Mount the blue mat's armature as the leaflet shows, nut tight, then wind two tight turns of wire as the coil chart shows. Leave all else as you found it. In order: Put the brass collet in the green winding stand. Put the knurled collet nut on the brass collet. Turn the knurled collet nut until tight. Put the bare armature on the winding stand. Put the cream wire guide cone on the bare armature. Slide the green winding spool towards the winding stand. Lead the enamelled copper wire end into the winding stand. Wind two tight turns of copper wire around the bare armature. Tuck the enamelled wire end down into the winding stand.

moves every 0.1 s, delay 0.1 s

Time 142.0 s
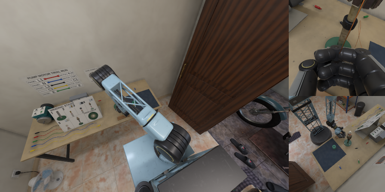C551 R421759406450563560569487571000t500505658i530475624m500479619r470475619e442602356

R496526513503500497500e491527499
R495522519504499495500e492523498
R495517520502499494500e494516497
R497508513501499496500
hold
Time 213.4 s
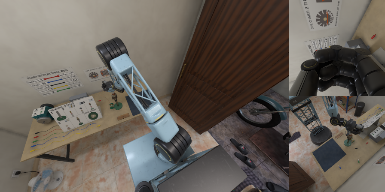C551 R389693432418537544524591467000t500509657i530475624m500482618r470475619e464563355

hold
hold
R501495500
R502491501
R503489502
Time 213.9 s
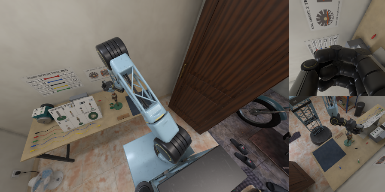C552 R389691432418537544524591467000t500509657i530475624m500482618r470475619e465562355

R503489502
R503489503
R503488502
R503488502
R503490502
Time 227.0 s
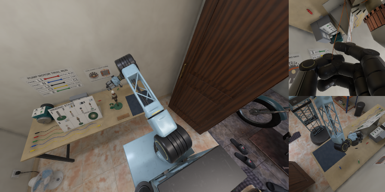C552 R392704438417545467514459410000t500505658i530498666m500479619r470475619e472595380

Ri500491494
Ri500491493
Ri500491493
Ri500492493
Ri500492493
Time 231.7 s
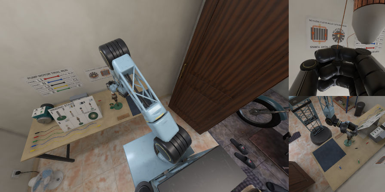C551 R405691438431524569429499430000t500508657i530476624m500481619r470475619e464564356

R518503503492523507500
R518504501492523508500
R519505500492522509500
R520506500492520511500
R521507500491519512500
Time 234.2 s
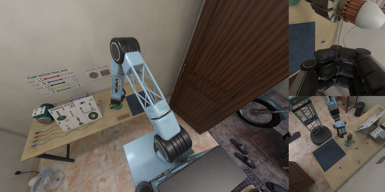C551 R436713426494557582466422552000t500508657i530475624m500480619r470475619e479565368

R498514484492513519500
R496514484492513519500
R495514484493513519500
R494513485493514519500
R492512486494514519500
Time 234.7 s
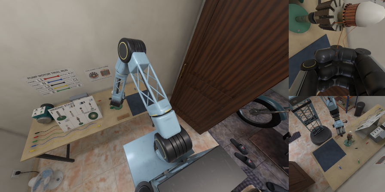C552 R434720417492566575509425566000t500508657i530475624m500480619r470475619e485570375

R491510486494514519500
R491510487494515519500e514517516
R490510487494515519500
R489510488495515518500
R488509489495515518500
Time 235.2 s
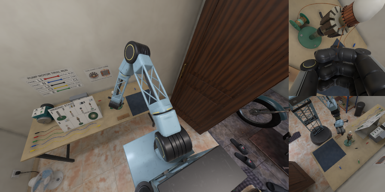C552 R429726410489571570552444565000t500508657i530475624m500480619r470475619e491578382

R486508489495514519500
R486507490495514519500
R486507490495515518500
R486506492495514517500
R491503495497508511500
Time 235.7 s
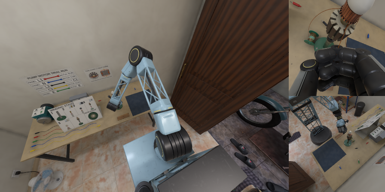C552 R421731404485573566583473549000t500508657i530476624m500480619r470475619e496588389

hold
R500499499501500501500
R500500499
R500500499
hold
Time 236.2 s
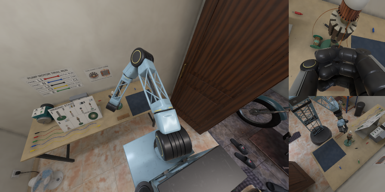C552 R420731404483574566587480545000t500508657i530476624m500480619r470475619e497590390

R500500499500499501500
R498507498498500507500e514513509
R497513498497501512500
R504514501499493508500
R510510505502484501500
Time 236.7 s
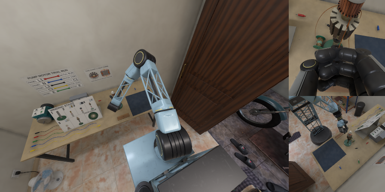C552 R418735403475574563589491545000t500508657i530476624m500480619r470475619e503596394

R515508507504479497500
R515508509505478496500
R512510511506481498500
R507512510505485501500
R500517507503492507500
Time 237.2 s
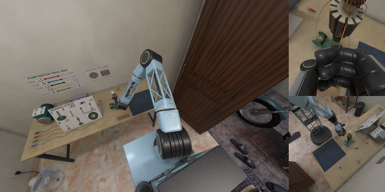C552 R424740409458570557569484571000t500508657i530476624m500480619r470475619e514597396

R494522504502497512500
R493525501503499511500t500509493
R496526501504499508500
R499527500m500495499
R501526500501500501500
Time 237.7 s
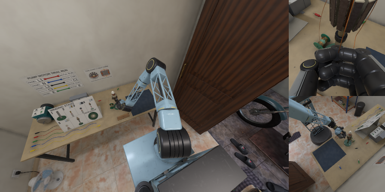C551 R421751411445561557567492573000t500508657i530476624m500481618r470475619e522618402

R501516500
R500506499
hold
hold
hold
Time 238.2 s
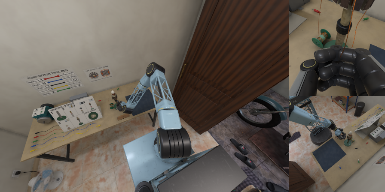C551 R421756411445561558568491573000t500508657i530475623m500481618r470475619e521622402

R501501500
hold
R501501501
hold
hold
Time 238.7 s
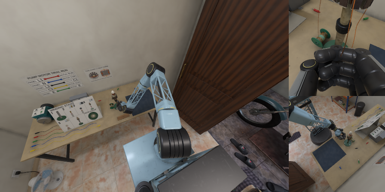C552 R421757411445561558568491573000t500508657i530475623m500481618r470475619e521623402

hold
hold
hold
R501500500
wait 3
R496510501499502500500
R492519503498503499500
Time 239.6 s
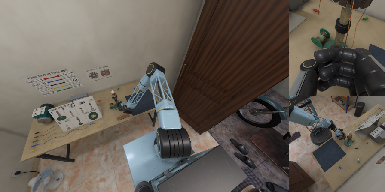C551 R421758412446561558568492573000t500508657i530475623m500481618r470475619e520624402

R491523505498503499500
R491521507498503498500
R492520508497504498500
R492518509497504498500
R493514509
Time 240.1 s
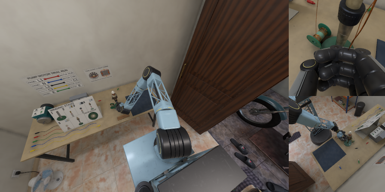C552 R416769415452566558573492568000t500508657i530475623m500481618r470475619e513631401

R494509507498501500500
R497504504498501500500
hold
hold
hold
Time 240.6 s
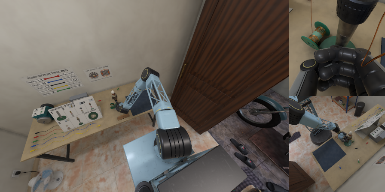C551 R414772417453567557573494568000t500508657i530475623m500481618r470475619e512633401

Re512507502
R500500500e522517503
Re523521502
Re525520502
Re526522501
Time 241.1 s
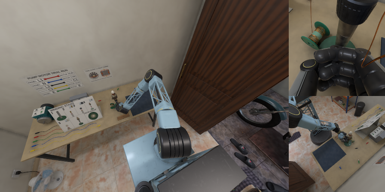C551 R414772417453567557574494567000t500508657i530475623m500481618r470475619e521641402

Re525523500
Re525522499
Re524527497
Re523527496
R503501498e521523496
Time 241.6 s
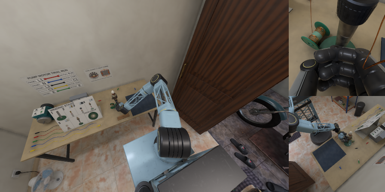C551 R414772417453567557574494567000t500508657i530475623m500481618r470475619e533653402

R508500493e518512498
R512499488e514504499
R515499487e514502499
R517499487
R522497486
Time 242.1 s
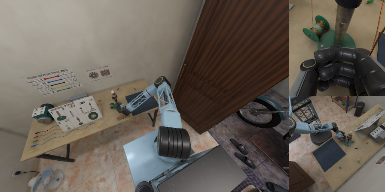C552 R421772412453567557573494568000t500508657i530475623m500481618r470475619e542656401

R525494487
R527491490
R526487497500497501500
R525482505501490504500
R525477512502484506500e557476491
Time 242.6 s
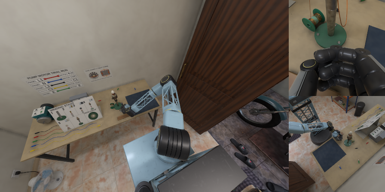C551 R435765409448565555569495572000t500508657i530475623m500481618r470475619e558649400

R524472517502480507500
R521470522501479508500
R516470524501479508500
R511470526501479508500e554499477
R505472527501479508500e545515477
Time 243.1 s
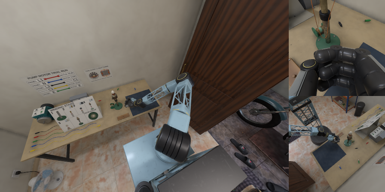C551 R443750419424555533540499592000t500508657i530475623m500481618r470475619e587640392

R498474529501480508500
R492476530501482507500
R487476532501482507500
R483476533501482507500e494546494
R480477533500483508500
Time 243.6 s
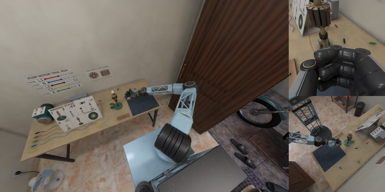C551 R438736434411545505506500600000t500508657i530475623m500481618r470475619e595658385

R479476532500483508500
R483480527500486506500
R490489515500493504500
hold
hold
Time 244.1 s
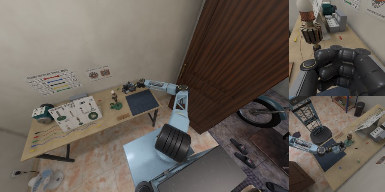C552 R431728445408537488487501599000t500508657i530475623m500481618r470475619e584668388

hold
hold
hold
R499500500
hold
hold
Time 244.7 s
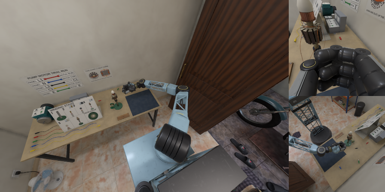C552 R431728445408537488487500599000t500508657i530475623m500481618r470475619e584668387

hold
Rt500507495m500497500
Rt500512496i500499505m500496510r500498509
Rt500523500i500502533m500501536r500501534
Rt500534502i500519555m500516559r500518558
Rt500539497i500530554m500530566r500530555
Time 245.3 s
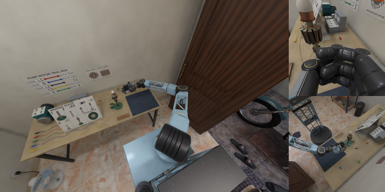C552 R431728445408537488487500599000t500504671i530477654m500485624r470476652e584668387

Ri500533535r500534537
Rm500519559
Rm500518558
Rt500551474i500503501r500503501
R500500499t500549475m500516555
R506506487500501500500t500551474m500520556
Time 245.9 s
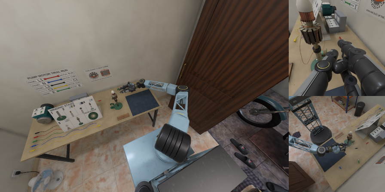C552 R431728445408537488487500599000t500491687i530510689m500501632r470510689e584668387

R514514472500502500500t500549475m500512554r500501500
R519517463500503501500t500549474m500517555
R519517461500504501500t500547475m500520556e533514476
R517517461500503501500t500547474m500518556
R516515460t500546473m500519556
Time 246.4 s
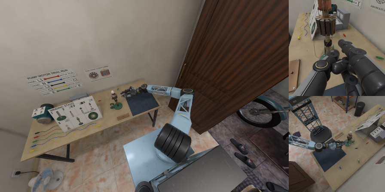C552 R439736429407536493493500600000t500497685i530511689m500499631r470511689e599673377

R513514460500501500500t500545474m500522557e521497486
R510514460t500542476m500517556e517496489
R503511465t500541476m500521557e510501492
R495509472m500520557e502503497
R486506481m500519556e493502504
